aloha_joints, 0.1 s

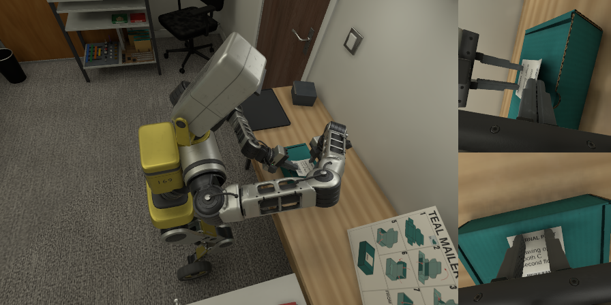R joints 104 13 -113 70 110 -77 51, 525 -56 83, 0 0 -100, 2 -100 0, 28. L joints 47 17 -78 123 -8 -84 -14, 432 -55 88, 85 -33 -41, -44 -1 -90, 0. Torso joints 363. Base. Camera -23 -491 919, 21 55 -81, 96 -27 7
[0.827, 0.293, -1.360, 2.149, -0.144, -1.473, -0.244, 0.00, 1.815, 0.219, -1.970, 1.221, 1.925, -1.340, 0.891, 0.25, 0.363, 0.000, 0.000, 0.000]

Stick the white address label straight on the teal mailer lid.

[0.827, 0.293, -1.360, 2.149, -0.143, -1.472, -0.245, 0.00, 1.804, 0.218, -1.971, 1.219, 1.917, -1.332, 0.891, 0.25, 0.363, 0.000, 0.000, 0.000]
